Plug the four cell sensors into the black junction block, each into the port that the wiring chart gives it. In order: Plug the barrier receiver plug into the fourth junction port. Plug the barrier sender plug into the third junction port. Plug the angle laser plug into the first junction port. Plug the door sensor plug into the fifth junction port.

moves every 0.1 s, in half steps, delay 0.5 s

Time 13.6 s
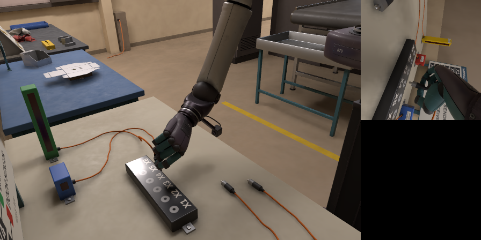C528 R477602387415551483517495402002t518534606i519558608m506545562r490543556l478542551e548494438

hold
hold
hold
hold
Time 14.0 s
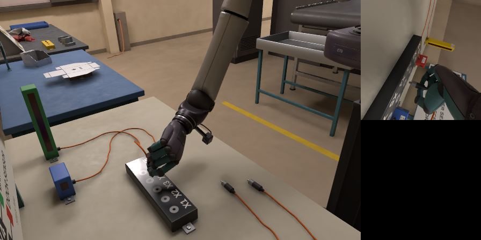C528 R474603385412544480522500402002t518534606i519558608m506545562r490543556l478542551e548498436

hold
R500498502
hold
hold
R502500502
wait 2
R498502502497500504500
R497504504491500507500
R497510504491500507500
R499512504
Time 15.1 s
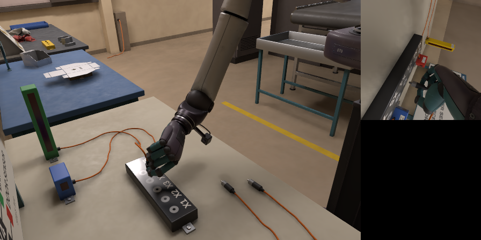C528 R474603385412544480522500402002t518534606i519558608m506545562r490543556l478542551e548499436

R500512502
R502512500500500498500e499514504
R502510502499500494500
R500510502499500492500
